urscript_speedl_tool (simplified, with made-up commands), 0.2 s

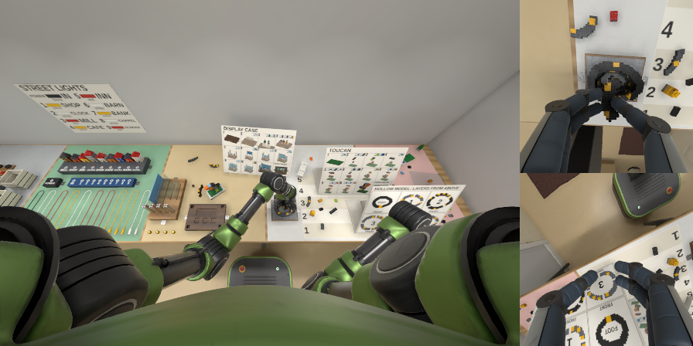R 501 722 122, 0 100 0, -93 0 38, 24, tips 0 -21 146, 12 20 147, -12 20 147. L 120 829 323, 0 100 0, 100 0 -3, 11, tips 0 16 146, 12 -14 147, -12 -12 147. Base. Head 0 59. Camera 960, 0 86 51, 100 0 0

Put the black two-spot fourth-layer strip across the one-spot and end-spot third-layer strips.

right: speedl(in_tool([0.005, 0.009, -0.005, 0.00, 0.00, 0.00]), a=5)
right: rq_move(206)
right: set_thumb([0.000, 0.000, 0.000])
right: set_index([0.000, 0.000, 0.000])
right: set_middle([0.000, 0.000, 0.000])
left: speedl(in_tool([-0.002, -0.007, -0.002, 0.00, 0.00, 0.00]), a=5)
left: rq_move(255)
left: set_thumb([0.000, 0.000, 0.000])
left: set_index([0.000, 0.000, 0.000])
left: set_middle([0.000, 0.000, 0.000])
set_base([-0.004, 0.154, 0.01])
set_head([0.00, 0.00])
